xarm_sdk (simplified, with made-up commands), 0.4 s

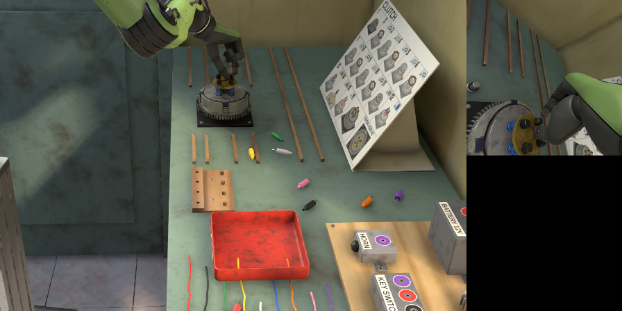R 413 -511 111, -15 -34 -93, 87 -49 3, 8, tips 16 30 124, 15 63 125, 7 43 71, -10 40 63. Base. Camera -1110 -671 814, 85 8 -53, 11 -99 3
arm.set_servo_cartesian([413.5, -511.1, 111.2, 177.9, 21.7, 59.8])
arm.set_gripper_position(68)
arm.move_thumb(15.6, 30.4, 124.2)
arm.move_index(15.2, 63.1, 124.9)
arm.move_middle(6.5, 42.9, 70.6)
arm.move_ring(-9.8, 39.8, 63.5)
base.move(0.0, 0.0, 0.0)

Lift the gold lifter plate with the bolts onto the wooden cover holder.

arm.set_servo_cartesian([414.3, -510.8, 121.8, 177.2, 22.2, 59.6])
arm.set_gripper_position(69)
arm.move_thumb(15.4, 30.8, 124.2)
arm.move_index(15.2, 63.1, 125.9)
arm.move_middle(6.6, 43.2, 74.2)
arm.move_ring(-9.8, 40.1, 65.1)
